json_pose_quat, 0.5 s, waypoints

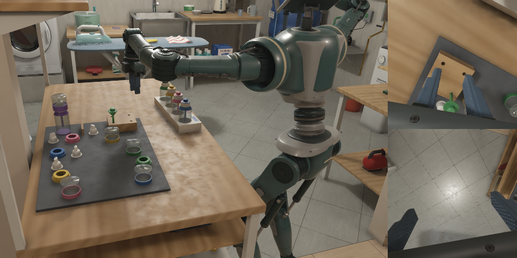R 346 -436 351, 0 0 -100, 0 100 0, 110. L 508 406 160, 1 -1 -100, -98 19 -1, 33. Base. Camera -602 1170 639, 64 -63 -44, -69 -72 3
{"right": {"position": [0.346, -0.436, 0.351], "rotation": [0.000, 0.000, 1.000, 0.000], "gripper": 0.110}, "left": {"position": [0.508, 0.406, 0.160], "rotation": [0.001, -0.637, 0.771, -0.005], "gripper": 0.033}, "base": [0.000, 0.000, 0.000]}

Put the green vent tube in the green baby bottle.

{"right": {"position": [0.346, -0.436, 0.350]}, "left": {"position": [0.508, 0.516, 0.159], "rotation": [0.003, -0.637, 0.771, -0.003]}}
